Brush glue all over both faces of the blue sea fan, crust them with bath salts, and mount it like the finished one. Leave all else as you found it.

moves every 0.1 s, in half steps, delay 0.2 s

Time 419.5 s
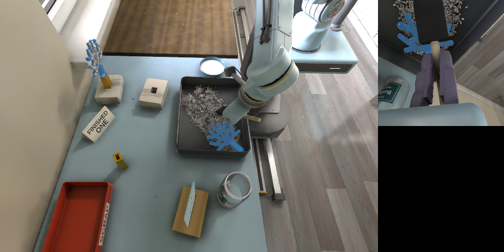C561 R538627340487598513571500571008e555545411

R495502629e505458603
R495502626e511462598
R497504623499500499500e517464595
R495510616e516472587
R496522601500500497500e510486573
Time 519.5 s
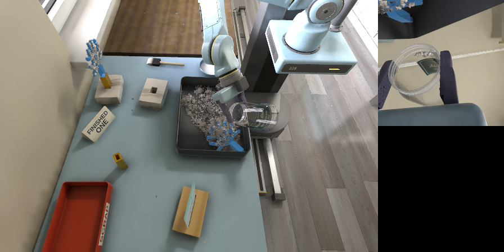C561 R548632340547561436576508564060e527588453

hold
R499500499499496499500
R500502497498492496500
R498504496495486493500
R497504495491482489500
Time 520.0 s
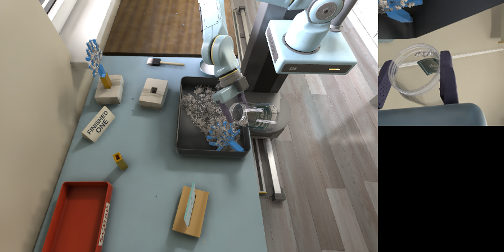C561 R547632339549560437575508565060e527590452

R495504493488482487500
R497502495488484487500
R497502497488490487500
R497500497489496488500
R496500499492498491500
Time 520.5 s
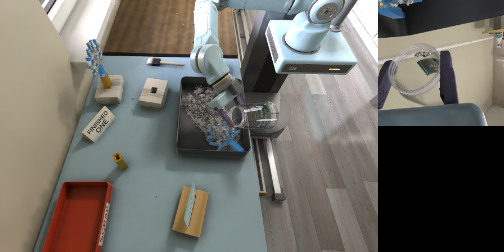C561 R547633338564548440565507575060e526604449

R497500497494498492500
R496498496495500493500
R496498496497500495500
R496496496
R494498495499500499500
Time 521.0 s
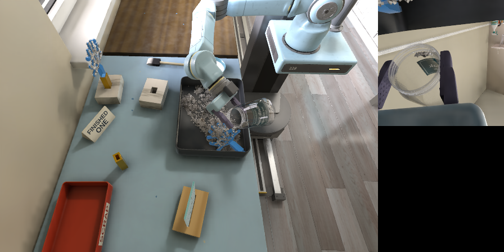C561 R546633337568539439565506576060e526610449

R494498495499500499500
R496498496498500496500
R497496495
R498498493
R501498490
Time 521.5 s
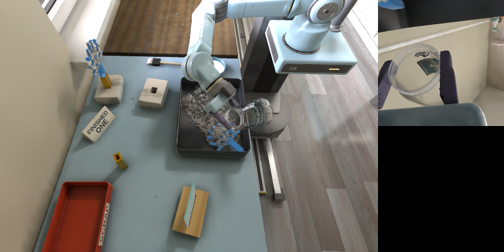C561 R544632336570536438565505576060e526611448

R503500487499500499500
R506500484
R507500483
R506498484
R501498487499502499500
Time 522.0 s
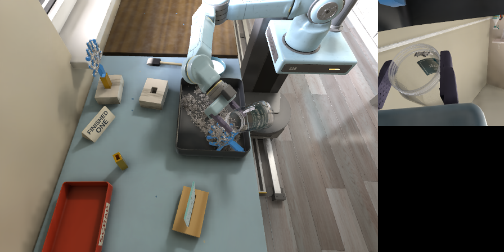C561 R545632333570535438565505576060e526612445

R497498489
R492498488499500499500
R488498484
R480500480e503510476
R474500475
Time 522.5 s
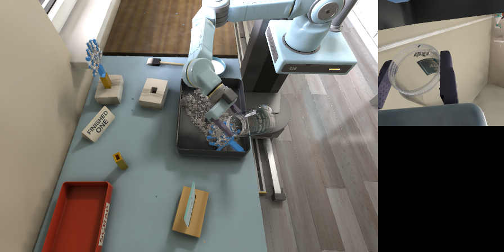C561 R545631329570534437565506576060e526612442

R471500472
R470500473499500499500
R473500476
R478500480
R484498485
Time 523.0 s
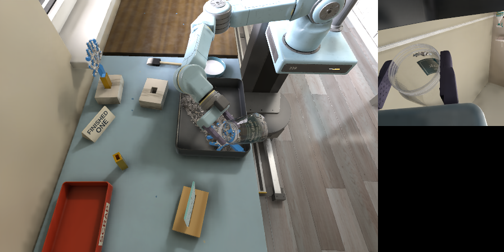C561 R537631322570533437565506576060e528613431

R486498495499500499500
R486498504
R489498512500500497500
R488498516
R488500519
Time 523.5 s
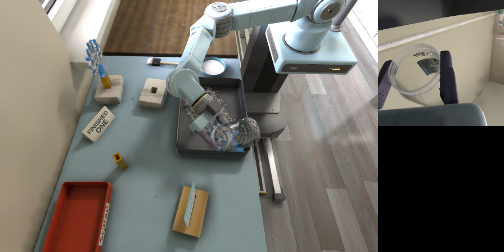C561 R533631320571532437565506576060e528613428

R487498518499500499500
R488498513
R491498508499500499500
R493498505497500497500
R495498506
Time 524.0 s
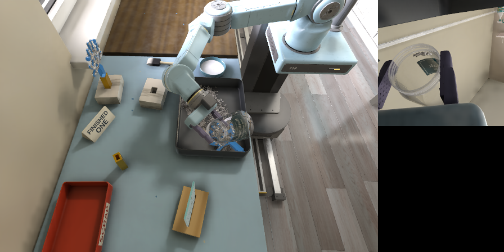C561 R530631324571531437565505576060e528613431

R495498512
R498496517499500499500
R500498524
R502500528
R503500530500500497500
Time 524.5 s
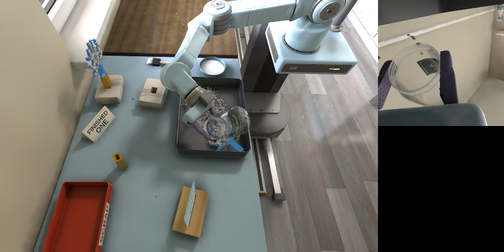C561 R529630327571529436565505575060e527614435

R503498527
R501498520499500499500
R499496513497498497500
R498496509497498495500
R498494506497500495500
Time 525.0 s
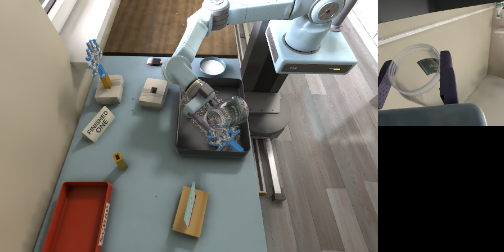C561 R529630334572527436566505575060e526615441

R497494503496502496500
R497494503496500496500
R497496503498500496500
R499496501498500496500
R499496501499500499500
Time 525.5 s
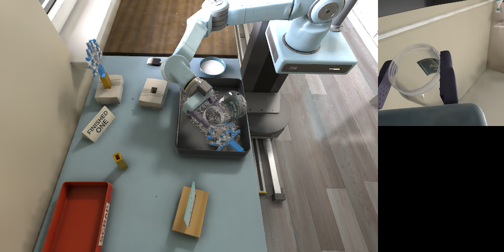C561 R528628335573522435566505575060e526616442

R499498501500500503500
R500498500506500508500
R501498499511500515500
R504496498515500522500e497458497
R504496498520500526500
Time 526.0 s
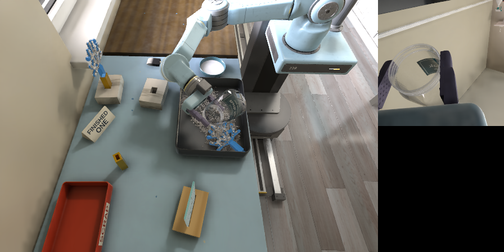C561 R528627336572526436566505575060e526613443

R503496497521500527500
R503496497520500529500
R503496497517500526500
R504496498515500522500
R501498499512500516500
